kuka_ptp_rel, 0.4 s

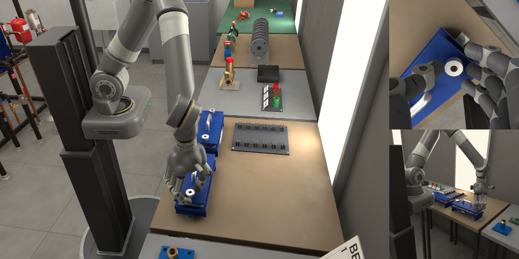R joints -4 32 -57 124 26 52 54, 369 -305 952, 0 -1 -100, -83 -56 1, 32, tips 0 -28 175, 30 22 177, 0 28 178, -30 23 177. Torso joints 785. Base. Camera 483 -961 1647, -11 81 -58, 99 9 -5

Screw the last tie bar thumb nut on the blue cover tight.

PTP_REL {A1 10.32, A2 -6.36, A3 13.20, A4 -0.14, A5 -10.71, A6 -4.61, A7 -39.36}
GRIP(31.9)
SET_thumb({thumb_x 0.0, thumb_y -0.9, thumb_z 1.1})
SET_index({index_x 0.0, index_y 3.2, index_z 1.0})
SET_middle({middle_x 0.0, middle_y -1.2, middle_z 0.1})
SET_ring({ring_x 0.0, ring_y 2.7, ring_z 1.0})
